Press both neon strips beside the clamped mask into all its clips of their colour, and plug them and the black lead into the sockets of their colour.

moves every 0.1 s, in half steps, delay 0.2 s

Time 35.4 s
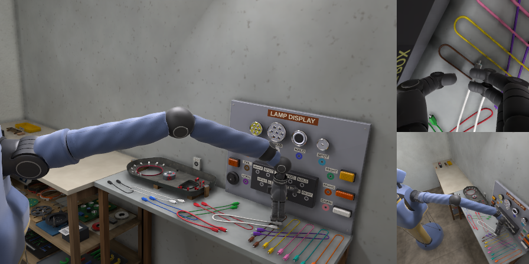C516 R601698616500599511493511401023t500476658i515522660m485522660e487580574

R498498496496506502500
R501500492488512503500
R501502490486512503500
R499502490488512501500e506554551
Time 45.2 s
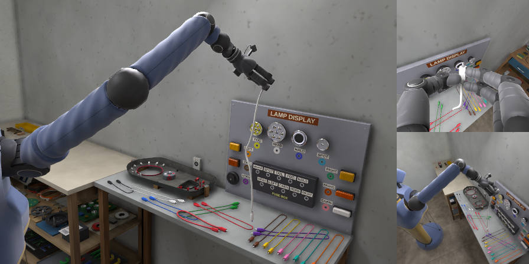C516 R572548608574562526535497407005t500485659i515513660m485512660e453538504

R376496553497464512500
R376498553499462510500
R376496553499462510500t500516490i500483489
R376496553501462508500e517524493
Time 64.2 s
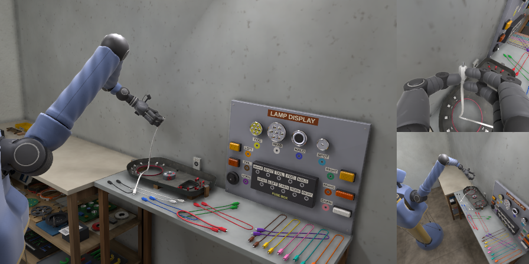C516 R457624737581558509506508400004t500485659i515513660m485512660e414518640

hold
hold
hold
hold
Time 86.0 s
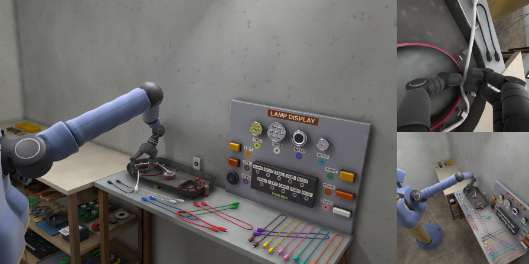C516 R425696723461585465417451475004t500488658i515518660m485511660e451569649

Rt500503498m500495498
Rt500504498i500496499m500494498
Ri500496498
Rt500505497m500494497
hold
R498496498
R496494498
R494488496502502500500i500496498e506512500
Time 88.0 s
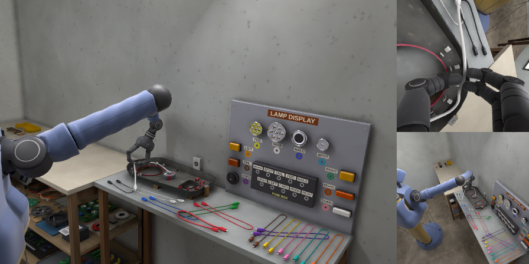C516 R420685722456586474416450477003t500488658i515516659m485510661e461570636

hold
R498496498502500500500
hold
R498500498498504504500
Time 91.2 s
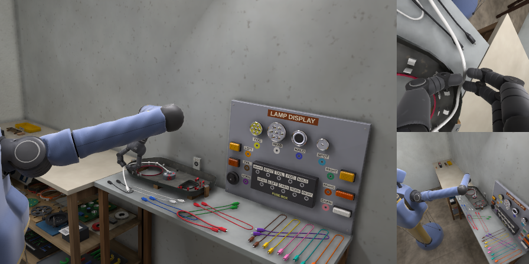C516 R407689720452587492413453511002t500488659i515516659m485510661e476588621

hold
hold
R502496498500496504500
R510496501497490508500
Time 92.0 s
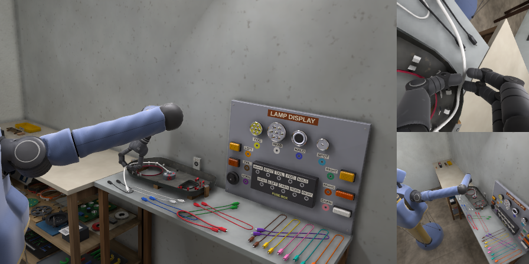C516 R410689720448585488415448506002t500488659i515516659m485510661e475586623

R521500493497472518500t500504498i500498499m500496497
R515500491497476516500m500495497
R509500491497484510500t500505497
R505498492498490506500i500497499m500494497
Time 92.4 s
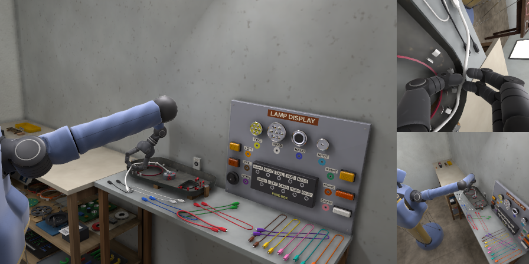C516 R416689720440575473424436490002t500488658i515516660m485510661e467581634

hold
Rt500504498i500499500m500495498
Rt500502499m500496498
Ri500501500
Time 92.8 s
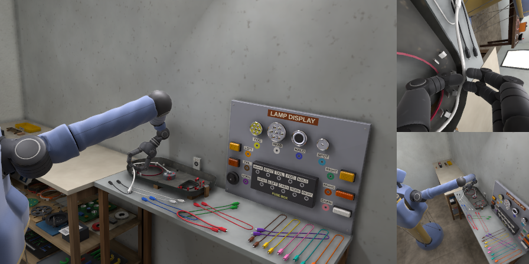C516 R418689719438571467429431485001t500489658i515515659m485510661e461577640

R498498498
R500498496500498500500
R502498494498494500500
R502502494494494498500
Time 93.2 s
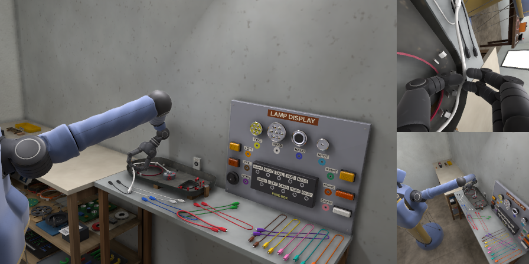C516 R418689719438571467429431485002t500488658i515516659m485510661e461577641

R502502496490494495500
R504504496490496495500e442474554
R502504496492496495500t500503498i500499499
R500500494494498498500i500498499m500495498
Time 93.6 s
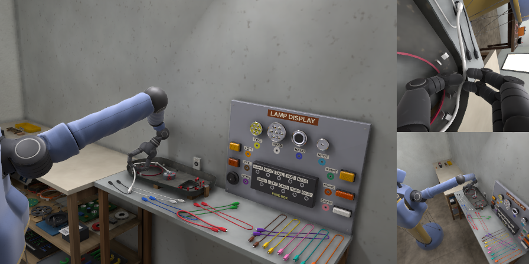C516 R419689718440571463429431484002t500489658i515516659m485510661e455573647

Rt500504498
Ri500498499m500494497
Rt500505498i500497499
hold
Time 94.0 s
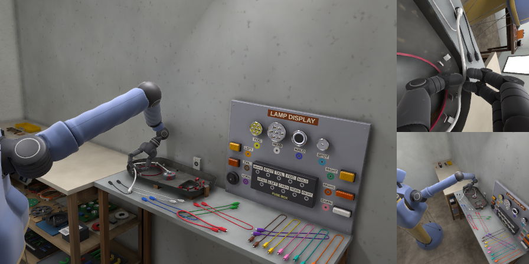C516 R420690718443570458428432486001t500489658i515515659m485510660e448570652

Rt500504498
Rt500500499i500501500m500499498
Rt500492500i500506501m500507499
Rt500486502i500509501m500512500
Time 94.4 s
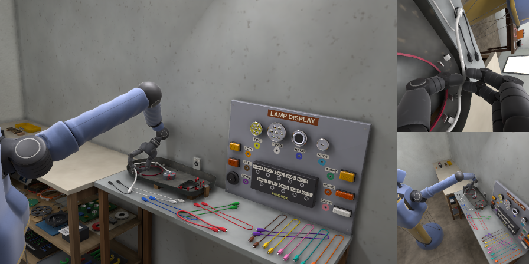C516 R420690718443570458428432486000t500489658i515514659m485510660e448570652

Rt500485503i500508501m500513501
Rt500486504
Rt500488503m500504500
R498502496t500489503
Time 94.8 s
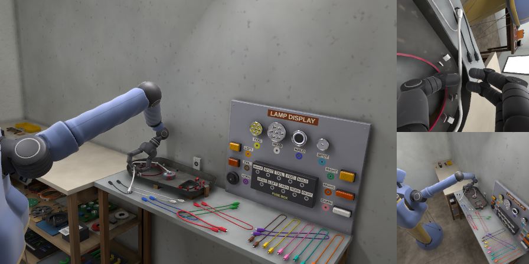C516 R420690718443570458427433486017t500481657i515522660m485520660e448569652

hold
Rt500491504
hold
Rt500491505
R500502498t500491506
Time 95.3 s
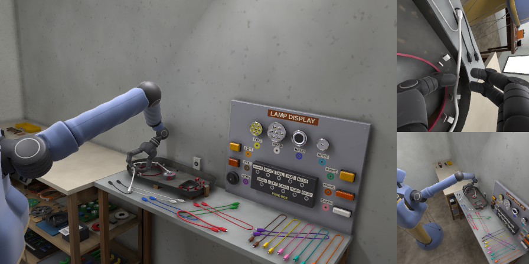C516 R420690718443570458427433486026t500476656i515524660m485524660e448569652

R500500498
R502500496
R500500494t500494505
R500500494t500495504
R500498496t500496504
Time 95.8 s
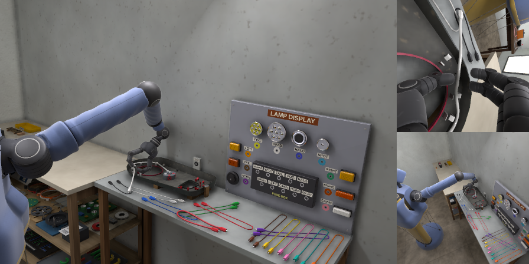C516 R420689719443570458427433486029t500472658i515524660m485524660e448569652

R502498496t500497503
R502500496t500499503
R500500496t500500502
Rt500503499
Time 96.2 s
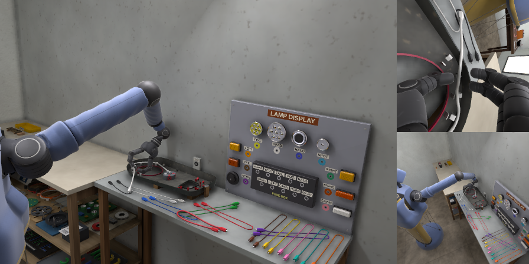C516 R421689719443570458428432486030t500471661i515524660m485524660e447569653

Rt500504498
Rt500504497
Rt500504497
Rt500503497i500496500m500496500
R496492498504502494500t500501498i500495500m500495500
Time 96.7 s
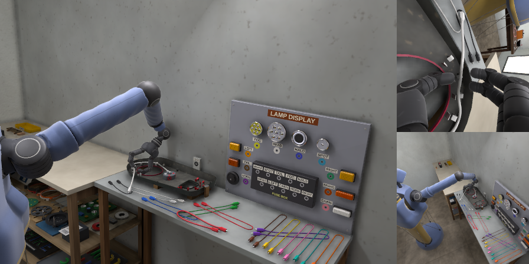C516 R422690719442570458428432486029t500472661i515524660m485524660e447569653

R498490500507502486500i500495500m500495500
R498492502512504475500t500502500i500500499m500500499
R493496510517508463500t500505499i500499499m500499499
R489504513519510457500t500505500i500499500m500499500
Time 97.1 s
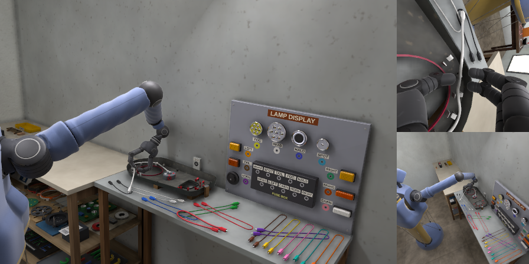C516 R422689719447575461423438485022t500474658i515519660m485519660e450568650

R487508517519508457500t500500501i500500501m500500501
R489508513516506467500t500501500i500498500m500498500
R491504509511504481500t500502500i500499500m500499500
R496502502507504490500t500502499
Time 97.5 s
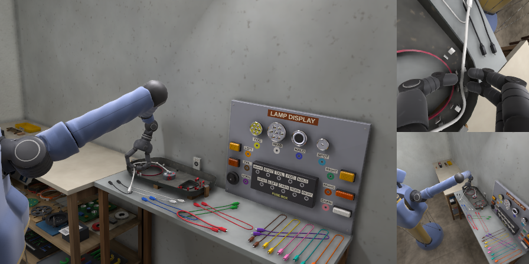C516 R420691723471592474407466484019t500478658i515519660m485519660e456566641

Rt500502500
Ri500499500m500499500
Rt500499500i500500501m500500501
Rt500500501
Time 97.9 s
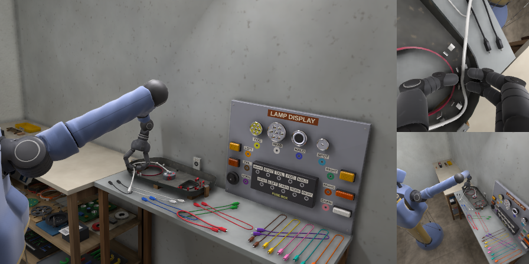C516 R420692724476595479405473485016t500480658i515518660m485518660e457565639

R498502496
R498506494500498500500
R498508494502498500500
R498508494i500500499m500500499
hold
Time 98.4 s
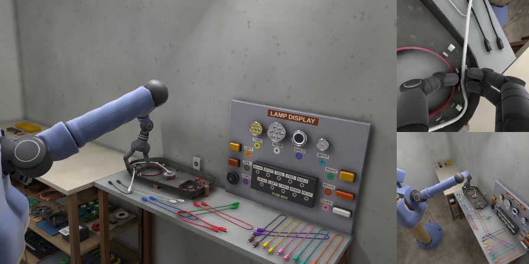C516 R420693723476595479405473484016t500480659i515518661m485518661e457566639

hold
Rt500501499
hold
Ri500496500m500496500
hold
Ri500495500
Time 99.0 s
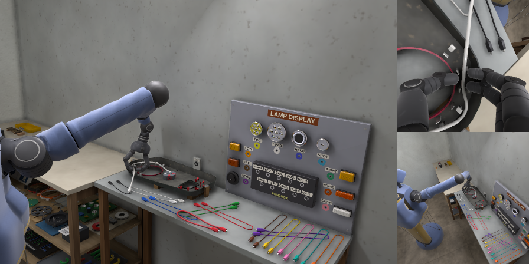C516 R420695723476595479405473483016t500480659i515518660m485518660e458567639

Ri500495500m500495500
Ri500495500m500495500
Ri500495500
Ri500495500m500495500
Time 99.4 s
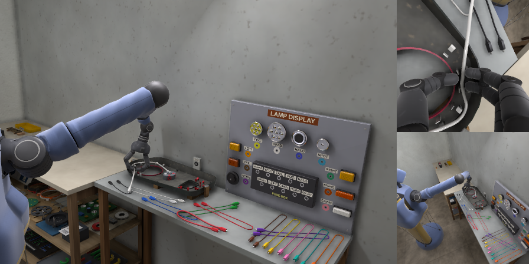C516 R420694723476595480405472483011t500480659i515512660m485514660e458567638

Ri500495500m500496500
Ri500495500m500495500
Ri500495500m500495500
Rm500495500
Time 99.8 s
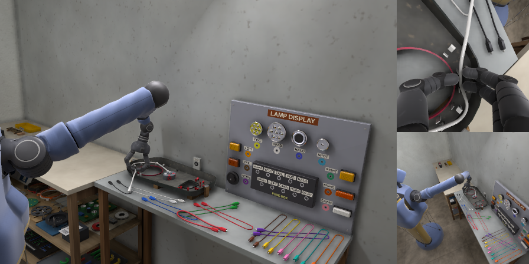C516 R420694723476595479405473483006t500480658i515507660m485510660e458567639

Rt500504500i500499500m500498499
R500500498500500500500t500506499i500498499m500497498
Rt500509497i500496498m500495497
hold
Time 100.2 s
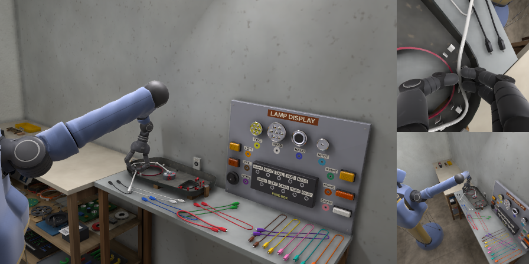C516 R420694723476595479405473483004t500480659i515505660m485509661e458566639

Ri500495497
hold
hold
hold
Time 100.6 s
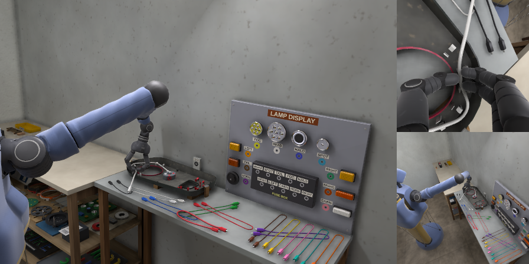C516 R420694723477595479405473483003t500482659i515505660m485509661e458566639

Rm500493497
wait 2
R496496496
R494494496
R494488496498502504500t500508496
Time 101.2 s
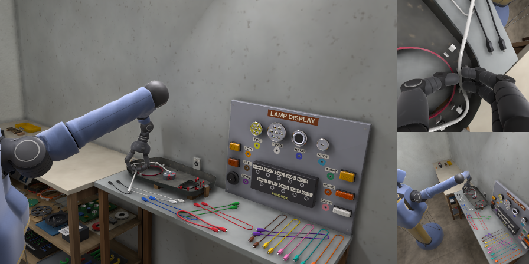C516 R420694723477595479405473483003t500481659i515505660m485509661e458566639

R496482496495504510500
R498476496489506519500i500496498
R500472494484510527500t500509495i500496498
R504476494482512529500
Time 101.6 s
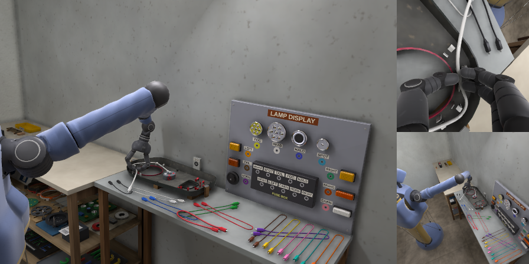C516 R420693723472593477407468485002t500480660i515504660m485507661e458567638

R512484495484512527500t500508496i500495498m500496498
R516488499488510521500
R518492499493508512500
R512494499498504506500t500507497
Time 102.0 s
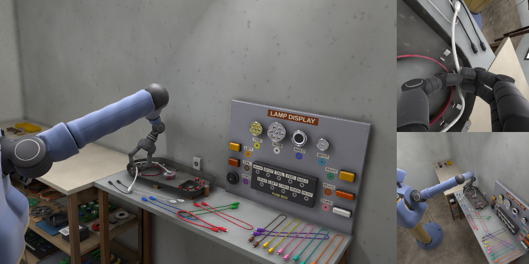C516 R421688722451582470414448498000t500483659i515504660m485506660e458570641

R506496496t500505498i500497499m500497499
R502496496500502500500m500498499
hold
R498496498500500500500
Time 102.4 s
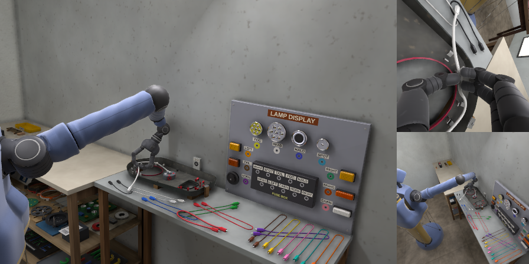C516 R424688723447579470417445501000t500483660i515504660m485506661e458571642

R498496498
hold
hold
R500498496500500498500
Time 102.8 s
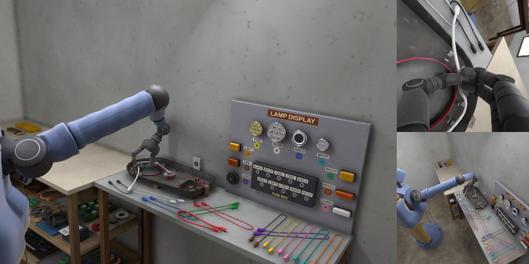C516 R424688723447579470417445501000t500483660i515504661m485506661e458572642

R502500494500498494500
R505500492499496488500
R505502490499496482500
R507504490499494480500
R509504489499494480500
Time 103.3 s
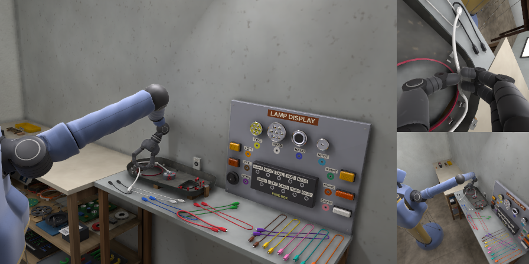C516 R425688722451581469414448500000t500483660i515504661m485506661e457570642

R507506490499494480500e481492519
R505506490499494484500
R503504492499496488500
R500500494501498492500
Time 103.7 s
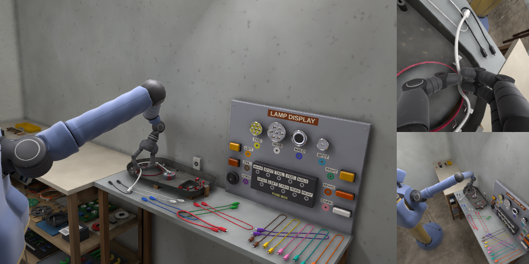C516 R428690720465587467408462497000t500483660i515504661m485506661e454566644

R500498496
hold
hold
R498500498
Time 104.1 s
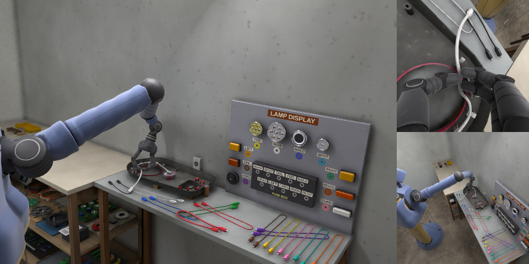C516 R428691719471589466406467495000t500483660i515504661m485506661e452565645

R498502498498500500500
R498504498496500500500
R496504498496500498500e472496530
R496504500494500498500e461490535
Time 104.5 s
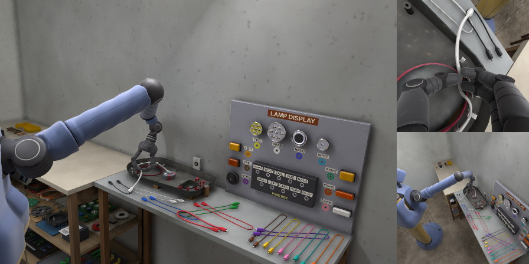C516 R428692719471589465406467496000t500483660i515504661m485506661e452565646

R492502503494500500500e457494541
R492500505494500500500e461500539
R490496505494500498500e465506538
R489496507494500498500e467508536
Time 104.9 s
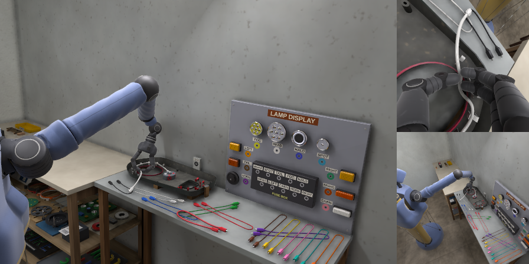C516 R427694720471587461405468497000t500483660i515504661m485506661e445563651

R492496505
R494494504498500500500
R496496502498500500500
hold
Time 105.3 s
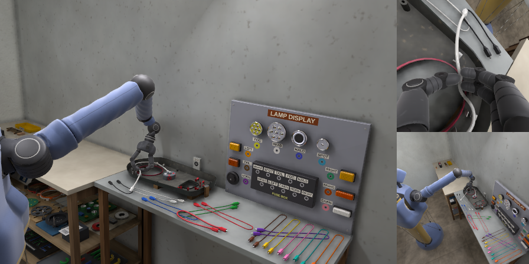C516 R426693722472586458405469498000t500483660i515504661m485506661e440562656

hold
hold
R498494496502500500500
R498490496504500500500
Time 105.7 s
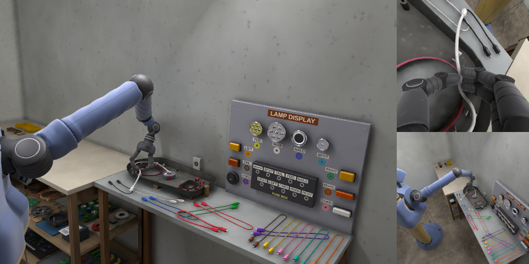C516 R426694722472586457405469498000t500483660i515504661m485506661e438562658

R500486494508500501500
R503484492512500503500
R503484490512500503500
R505488490508500501500
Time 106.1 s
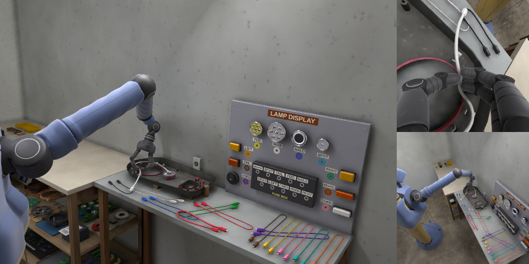C516 R426692722472588461405468497000t500483660i515504661m485506661e442562654

R505492490504500500500
R507494490502500500500
R505496490
R503496492
